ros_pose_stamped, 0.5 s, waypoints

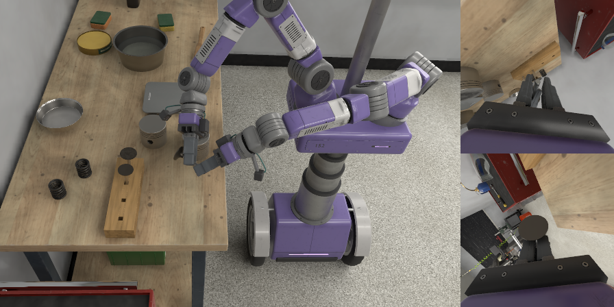R 340 -545 171, 83 -4 -56, -53 27 -80, 8. L 365 -512 167, 5 -77 -63, 70 -43 57, 22. Camera 1114 -528 1064, -67 8 -74, 4 100 7
right_pose: {position: {x: 0.3404, y: -0.5446, z: 0.1711}, orientation: {x: -0.526, y: 0.711, z: -0.294, w: 0.363}}
right_gripper: {position: 0.0082}
left_pose: {position: {x: 0.3652, y: -0.5118, z: 0.1670}, orientation: {x: 0.832, y: 0.352, z: -0.143, w: 0.403}}
left_gripper: {position: 0.0222}

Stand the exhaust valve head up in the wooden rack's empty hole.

right_pose: {position: {x: 0.3480, y: -0.5589, z: 0.1657}, orientation: {x: -0.563, y: 0.701, z: -0.318, w: 0.301}}
right_gripper: {position: 0.0000}
left_pose: {position: {x: 0.3710, y: -0.4166, z: 0.2011}, orientation: {x: 0.864, y: 0.310, z: -0.100, w: 0.384}}
left_gripper: {position: 0.0602}
